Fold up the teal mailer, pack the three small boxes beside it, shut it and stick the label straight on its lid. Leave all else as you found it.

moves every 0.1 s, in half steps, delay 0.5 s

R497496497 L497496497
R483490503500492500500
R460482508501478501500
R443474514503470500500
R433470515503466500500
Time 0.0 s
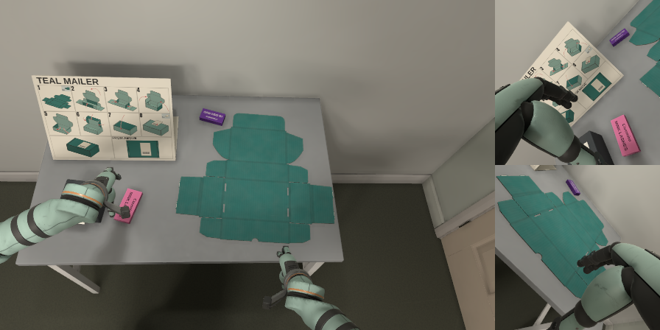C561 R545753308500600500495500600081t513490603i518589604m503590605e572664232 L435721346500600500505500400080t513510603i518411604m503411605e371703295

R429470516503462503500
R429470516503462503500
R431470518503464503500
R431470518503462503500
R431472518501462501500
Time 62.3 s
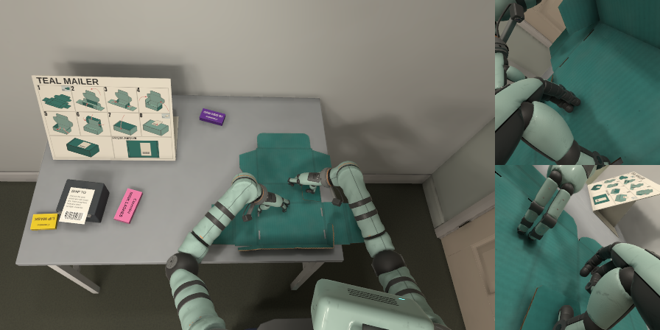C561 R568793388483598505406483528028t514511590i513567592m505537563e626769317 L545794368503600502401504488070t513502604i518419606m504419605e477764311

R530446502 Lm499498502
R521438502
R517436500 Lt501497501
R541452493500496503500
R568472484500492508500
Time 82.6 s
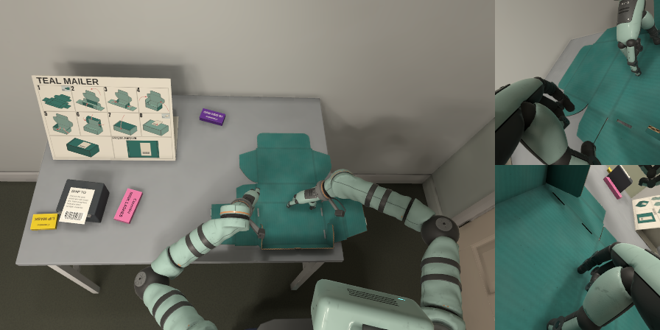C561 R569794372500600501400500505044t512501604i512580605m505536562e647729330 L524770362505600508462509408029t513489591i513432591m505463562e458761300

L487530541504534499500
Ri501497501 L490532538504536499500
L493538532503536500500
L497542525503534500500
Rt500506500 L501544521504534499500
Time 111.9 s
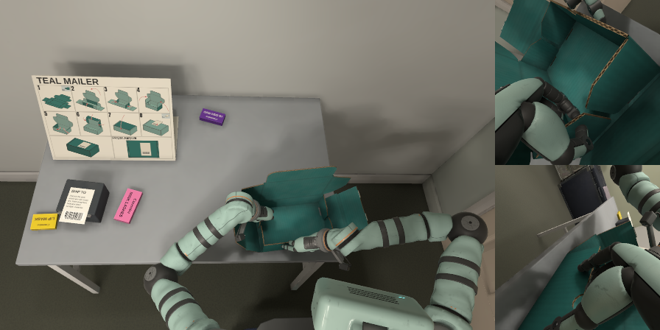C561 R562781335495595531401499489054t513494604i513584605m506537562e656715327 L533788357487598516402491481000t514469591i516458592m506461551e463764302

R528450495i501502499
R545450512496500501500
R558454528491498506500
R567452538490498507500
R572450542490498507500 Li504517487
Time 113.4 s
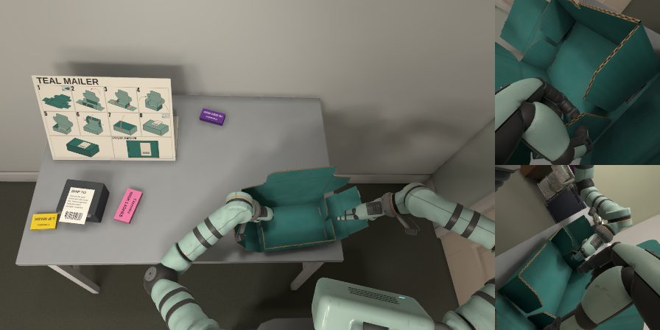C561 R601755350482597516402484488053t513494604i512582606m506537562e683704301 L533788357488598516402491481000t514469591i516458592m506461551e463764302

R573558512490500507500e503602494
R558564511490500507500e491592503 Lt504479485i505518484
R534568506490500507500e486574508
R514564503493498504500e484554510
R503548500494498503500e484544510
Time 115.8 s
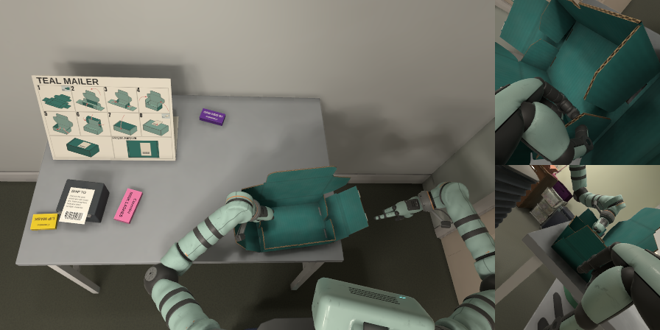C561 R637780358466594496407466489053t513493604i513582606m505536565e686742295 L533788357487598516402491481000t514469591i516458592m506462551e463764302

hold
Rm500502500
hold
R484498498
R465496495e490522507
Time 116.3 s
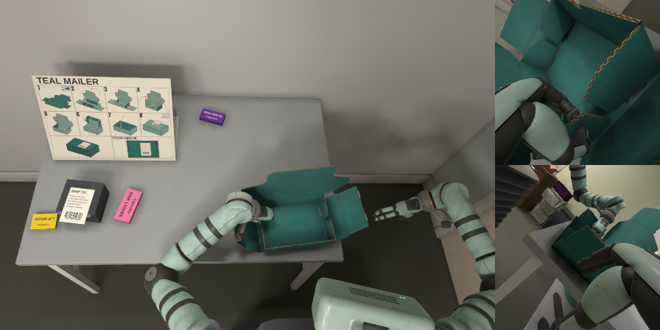C561 R637780358466594496407465489081t513490603i518586605m503585605e686742295 L533788357487598516402491481000t514469591i516458592m506462551e463764302

R442476492500500492500e490512510
R424452488503500480500
R422448486503500483500
R435460488
R441472491
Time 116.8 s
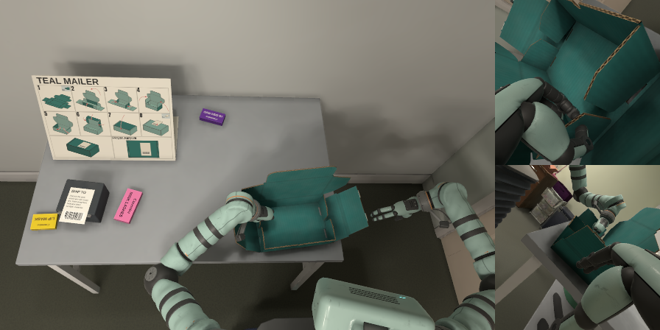C561 R635780358466594496407465489081t513489603i518586605m503590605e686743295 L533788357487598516402491481000t514469591i516458592m506462551e463764302

R438482488499500504500
R435492488499500507500
R434500489500500508500
R435510488498500510500
R441520488498500513500
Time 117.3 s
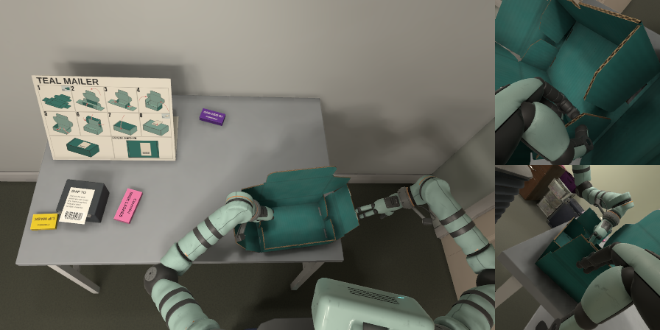C561 R616770356476597498404476489081t513489603i518587605m503590605e684741299 L533788357487598516402491481000t514469591i516458592m506462551e463764302

R459516492498500510500
Rm500504499
Rm500506499 L496510499
R496500499m500507499
Rm500507499
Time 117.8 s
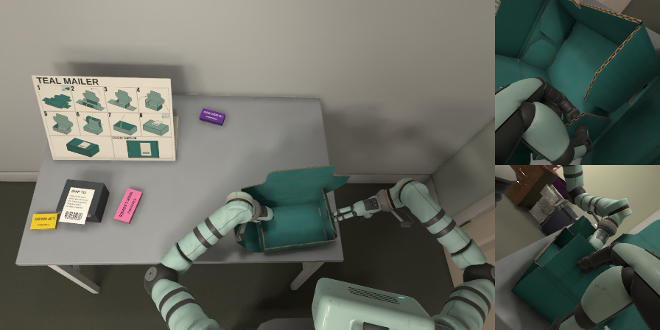C561 R599770353469595496406468489081t513489603i518587605m504587606e679746303 L533788357487598516402491481000t514469591i516458592m506462551e463764302

Rm500508499
Rm500508499
R489506497500498506500t500510501i500495500m500495500
R473518495500496514500t500516501i500489500m500488500 L497508500
R469524494498498510500t500515501i500490500m500488500 L496504501
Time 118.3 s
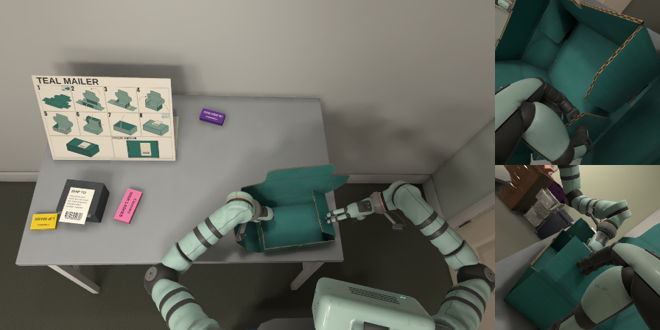C561 R595772352466594496407465489081t513490603i518587605m504586605e677749304 L534788357487598516402491481000t514469591i516458592m506462551e463764302

R475520494500500497500t500512500i500494499m500487500 L496502504
R482514496503500489500t500506500i500491499m500487500 L496500504
R486510497503498486500t500502500i500495500m500493501
R487510498502500484500t500506500i500498500m500499500
R486510497502500484500t500511499i500497500m500498500
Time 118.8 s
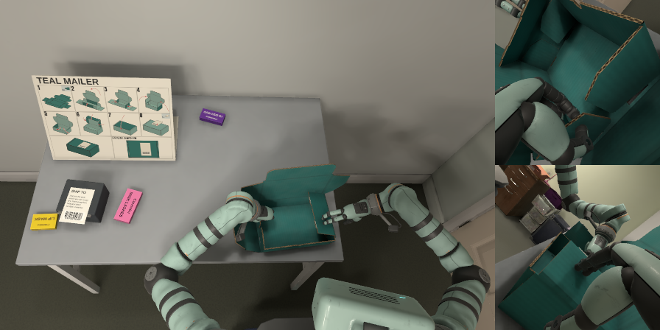C561 R591775352459591495410459488067t513501604i517580606m503582605e675753304 L533788357487598516402491481000t514469591i516458592m506462551e463764302

R486510497503500480500t501513499i500495500m500498500
R486510497505500476500t501511499i500494500m500496500
R489516497502500479500t500511499i500494500m500496500
R492526497500500486500
R496530499501500493500t500508499i500498500m500499500
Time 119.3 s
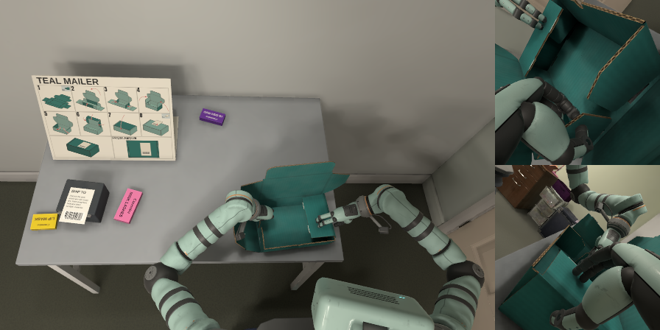C561 R587778351469595496406469487049t513510605i517572605m503572605e672753306 L533788358488598516402491481000t514469591i516458592m505462551e463763303

R499528499501500496500t501505499i500501500
R501526499t501503500i500503500m500501500
R501522499t501501500m500502500
R504516499500500497500t501500500i500501500
R506512500t500499500i500501500
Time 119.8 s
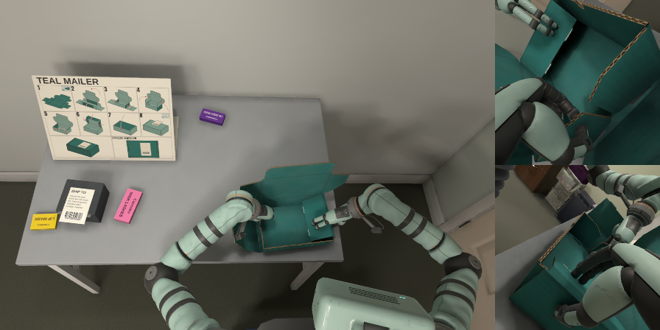C561 R585783351485599498402485487038t513516604i517565605m503568605e669750311 L533788358487598516402491481000t514469591i516458592m505462551e463763303

R506508500
Rt499495500i500497500m500497500
R501502499m500496500
Ri500495500m500495500
hold
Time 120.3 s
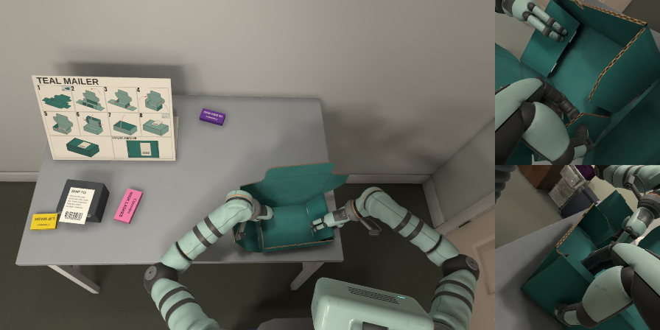C561 R586788351488599498402488487041t513516604i517569605m503570605e669752310 L533788358488598516402491481000t514469591i516458592m505462551e463763303

Rm501496500
R500498500i501497500 L500498500500500500500
Rm500497500
R501498499m500498500
Rm500498501
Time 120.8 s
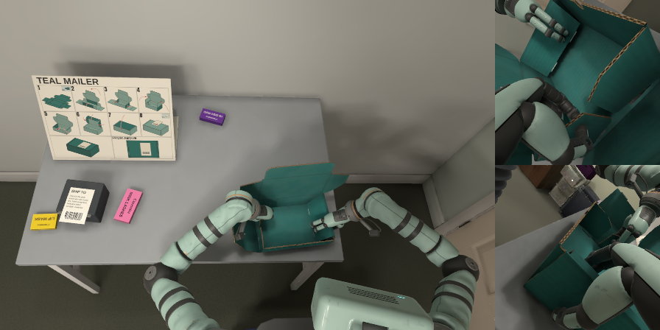C561 R587789351488599499402488487043t513512604i517568605m503568605e669752310 L533788358488598516402491481000t514469591i516458592m505462551e463763303

hold
R503500497i499499500
R506502497m500499500 L499504499
R506504497 L496506499
L497506500
hold
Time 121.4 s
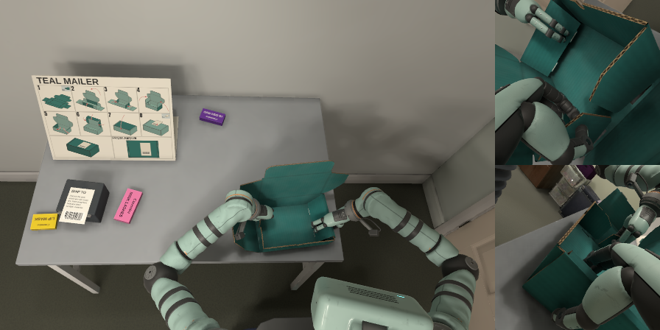C561 R586789351488599498402488487042t513512604i518566605m504566605e669752310 L533787358488598516402491481000t514469591i516458592m505462552e463763303

R501500499
Rm500499499
R501502499t500504500i501500500m500498499
R499504499t500505500m500499499
R499506499500502500500
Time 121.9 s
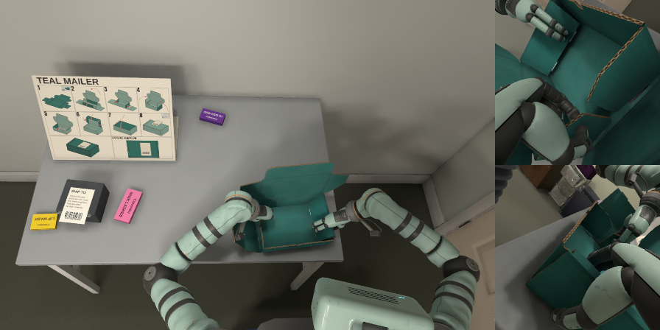C561 R587789351488599499402488487042t512511604i517566605m504567606e669752309 L533788358488598516402491481000t514469591i516458592m505462551e463763303

R503506500t500504500m500500501
R506504500t500504500
R506504500500500497500m500500501
R506504500500502497500t500503500i499500500m500499500
R507504501500502500500t500503500
R507502501t500503500
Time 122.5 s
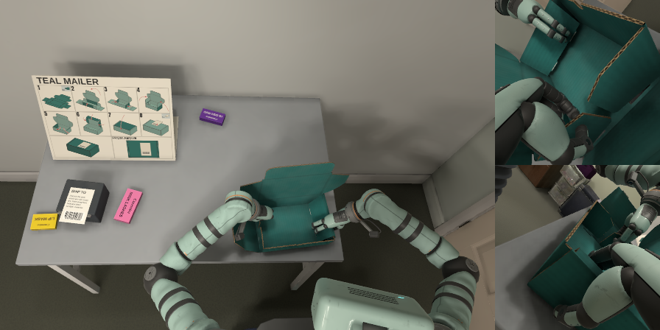C561 R587791351487599499402487488039t513516604i518567605m503567605e669753309 L533788358488598516402491481000t514469591i516458592m505462551e463763303

R503496503500500489500m500499499
R501492504502502482500t500502500i500499500
R501494504502502487500t500502500i500499500m500499500
Rt500502500m500499500
Rt500502500i500499500m500499500
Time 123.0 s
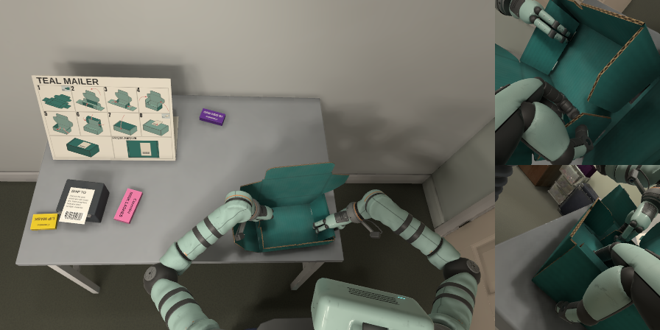C561 R589791351488599499401487488036t513520604i518569605m503569606e670753308 L533788358488598516402491481000t514469591i516458592m505462551e463763303

Rt500502500i500499500m500499500
Rt500502500i500499500
Rm500499500
Rt500502499i500496500m500498500
Rt501513496i500488499m500494499
Rt502524490i500480497m500489498
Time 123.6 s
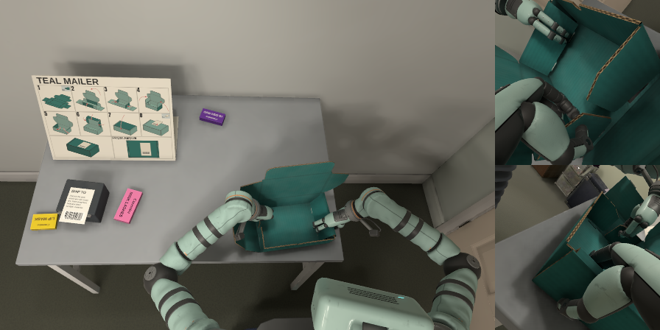C561 R589791352496600499401496489033t513524604i518570605m503571605e669750311 L533788358488598516402491481000t514469591i516458592m505462551e463763303

Rt503528486i499477495m500487497
R499496499m500491498
Rt503525487i499479494m500490498
hold
Rt503525488m501490498
Rt503525487
Rm500492497
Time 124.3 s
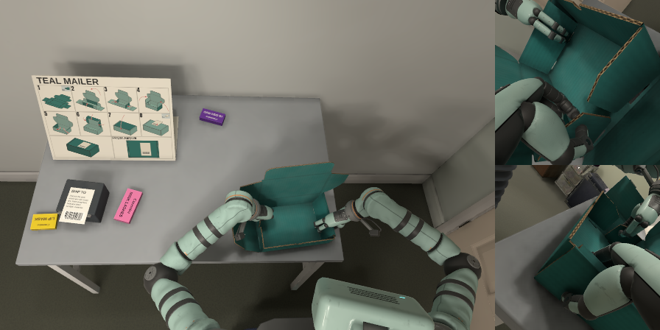C561 R590791352496600499401496489018t514533602i518562605m503564604e669750311 L533788358488598516402491481000t514469591i516458592m505462551e463763303

hold
hold
R497494500
hold
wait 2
R499494499
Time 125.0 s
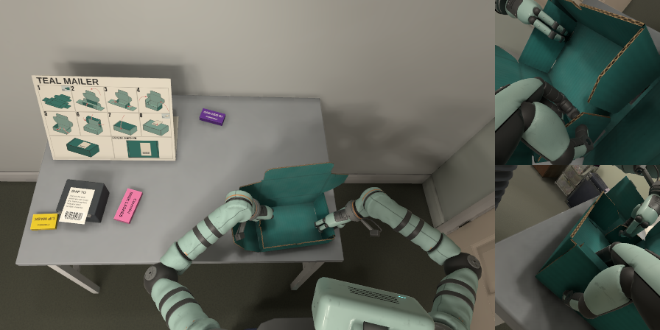C561 R590791352497600499401497489014t513534602i517560605m503562605e669750311 L533788358488598516402491481000t514469591i516458592m505462551e463763303

hold
R499494499
hold
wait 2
R499494499
hold
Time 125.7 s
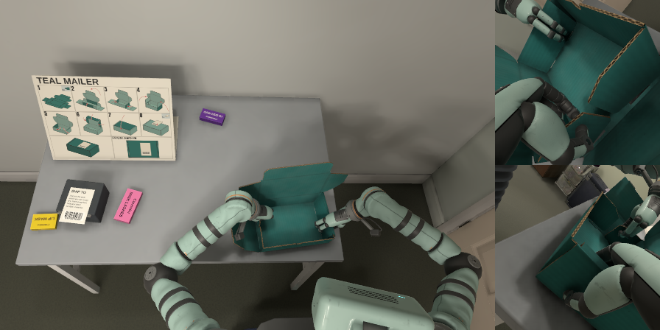C561 R590790352497600499401497489014t513534602i517561605m503562605e670750311 L533788358488598516402491481000t514469591i516458592m505462551e463763303

R500494500
hold
hold
Rt503523487i500479493m501491497
hold
R501496499
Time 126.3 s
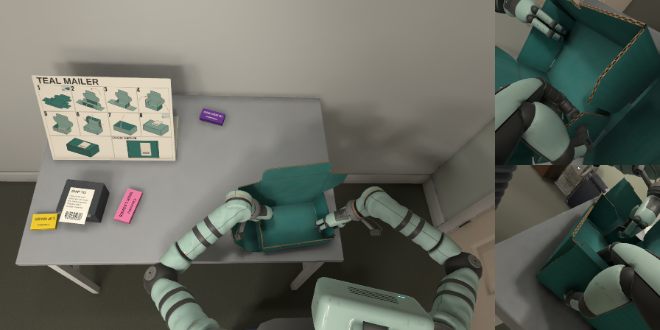C561 R590790352497600499401497489014t513535602i517561605m503562605e670749311 L533788358488598516402491481000t514469591i516458592m505462551e463763303

R501494499
hold
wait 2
R501502499t503522489
R503508497
R503510497
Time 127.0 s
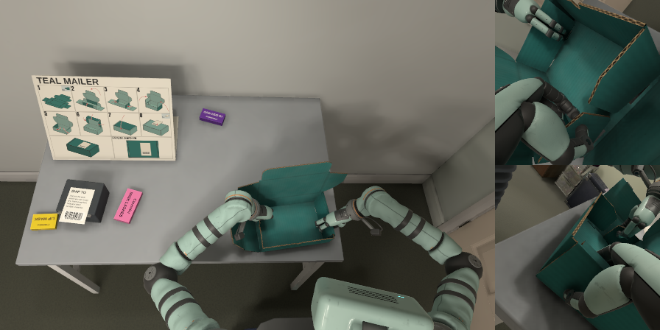C561 R590789352497600499401497489013t513535602i518561605m504562605e670749311 L533788358488598516402491481000t514469591i516458592m505462552e463763303

R501512499
R501512499
R503512497
hold
hold
R501514499
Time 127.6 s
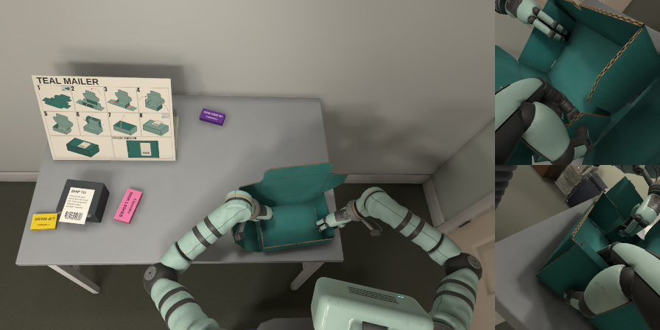C561 R590791352496600499401496489013t513536602i518561605m504562605e670750310 L533788358488598516402491481000t514470591i516458592m505462552e463763303

R501516499
Rt503523487i499480494
hold
hold
R501518499
R501520499
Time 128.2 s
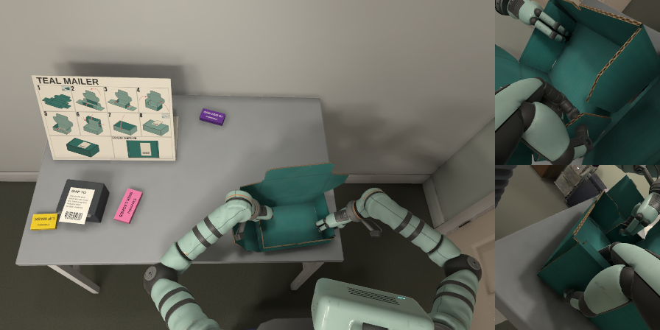C561 R590792352496600500401496489013t514536602i518560605m504562604e670751310 L533788358487598516402491481000t514470591i516458592m505461552e463763303

R501520499
hold
hold
R501522499
R501526499
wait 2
R501528499
R503530497
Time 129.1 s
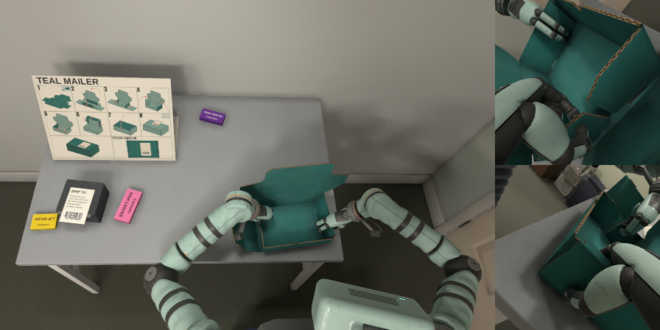C561 R590792352495600500401495489012t514537601i518561605m504562604e670751310 L533788358487598516402491481000t514470591i516458592m505461552e463763303

hold
hold
R501532499
R501534499
hold
hold
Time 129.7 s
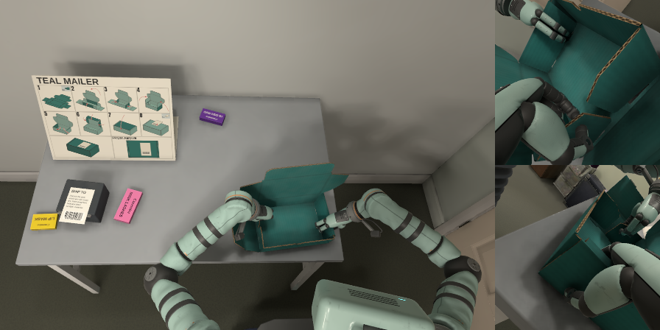C561 R591792352494600500401494489011t514537601i518561605m504562603e670752309 L533788358487598516402491481000t514470591i516458592m505461552e464763303

R500520497
R496508496
R493496496
R490488496 L497504500
R492488497
R494492497t503524485i499482494
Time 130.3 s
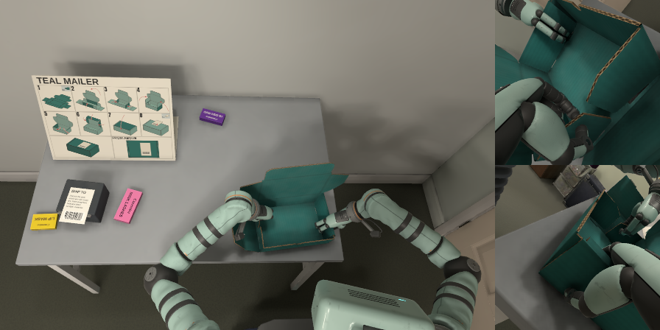C561 R590793352494600500401494489011t514537601i518560605m504561603e670752309 L533788358487598516402491481000t514470591i516458592m505461552e464764303

hold
hold
hold
hold
hold
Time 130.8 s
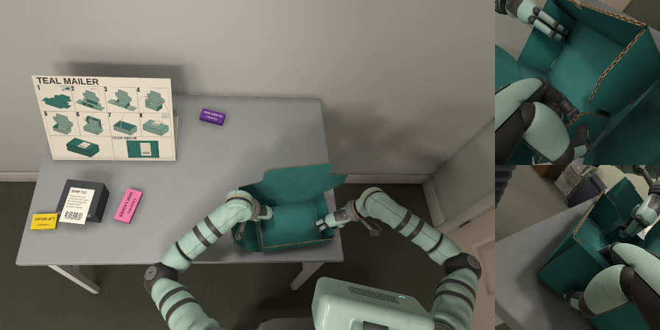C561 R590791352496600499401496489012t514535602i518559605m504560604e669750311 L533788358487598516402491481000t514470591i516458592m505462552e463763303

hold
R499496499
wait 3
R499496499
hold
R499496499
hold
hold
R501496499
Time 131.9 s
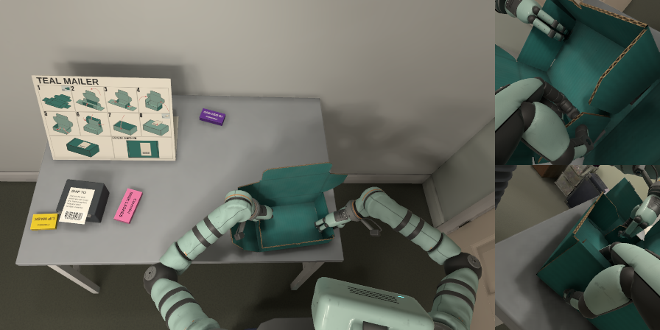C561 R590790352496600499401496489012t514536601i519559605m504560604e670750311 L533788358488598516402491481000t514470591i516458592m505462552e463763302

R501494499
R501494499t503523487
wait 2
R501496499
R503494500
Lt503479485i504518485
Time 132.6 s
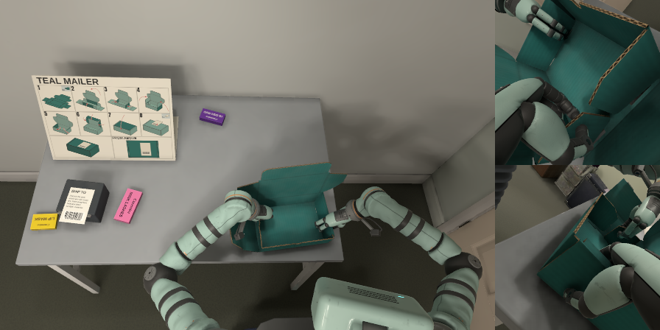C561 R590790352496600499401496489011t514536601i519559605m504561604e670749311 L533788358488598516402491481000t514470591i516458592m505462552e463763302

hold
hold
R503502497
R503508497 L501504499499500501500
R503512497
R504514499
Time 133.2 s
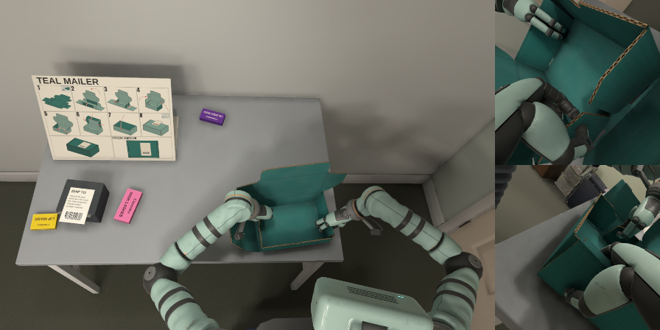C561 R590789352496600499401496489011t514537601i519560605m504561604e670749311 L533788358488598516402491481000t514470591i516458592m505462552e463763302

R503512500 L499504499
R501510499
Rt502521488
hold
hold
R501510499
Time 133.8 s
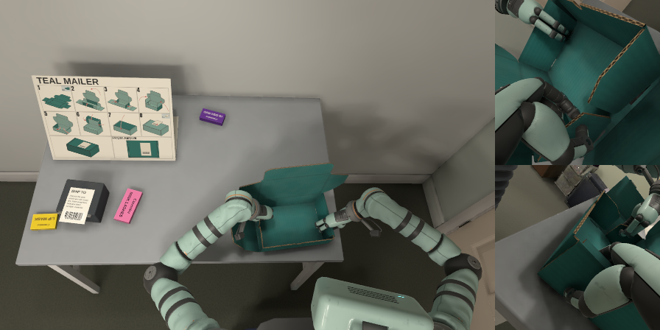C561 R590792352496600499401496489011t514537601i519560605m504561604e670751310 L533788358487598516402490481000t514470591i516458592m505461552e463763303

R501512499
R501512499
hold
hold
R501516499
R503518497
Rt503522487
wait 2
R501520499
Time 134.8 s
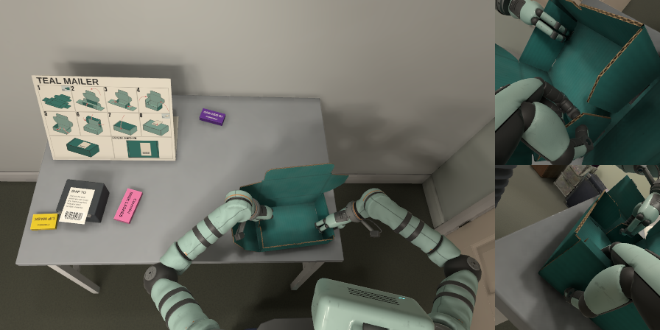C561 R590792352495600500401495489010t514537601i519559605m504560603e670751310 L533788358487598516402490481000t514470591i516459592m505461552e463763303

R503522500
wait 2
R501524499
R501526499
R503526497
hold
R501526499
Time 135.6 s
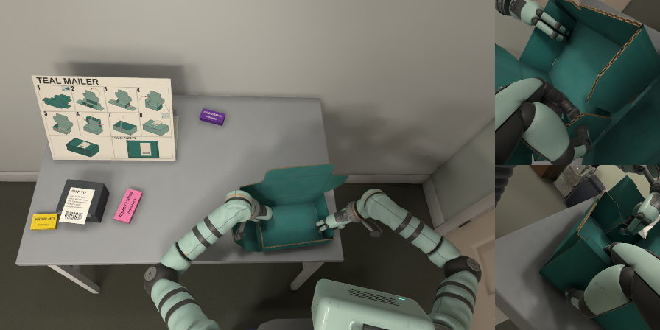C561 R590793352495600500401495489009t514538600i519559604m504560603e670752310 L533788358487598516402490481000t514470591i516459592m505461552e463763303

hold
hold
R501530499
R503532497
hold
hold
R503534500
R504536499
R503536497
Rt503520489m500493499
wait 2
R501518499500496492500t502514493i499486497m500495500
